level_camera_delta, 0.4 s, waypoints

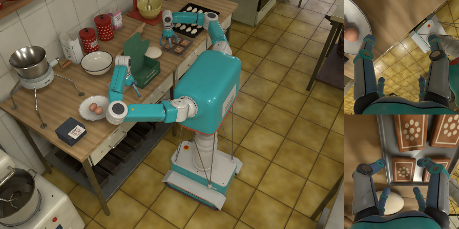R -62 1404 1874, 0 100 0, 23 0 -97, 85, tips 0 -49 124, 49 0 123, 0 49 123, -49 0 123. L -280 1278 1270, 0 100 0, 49 0 87, 126, tips 0 73 123, 73 0 123, 0 -73 123, -73 0 123. Base. Camera 1446, -2 76 65, 100 3 0

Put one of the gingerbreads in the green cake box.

R507508497500500500501t500500500i500500500m500500500r500500500 L501500501 B500500500
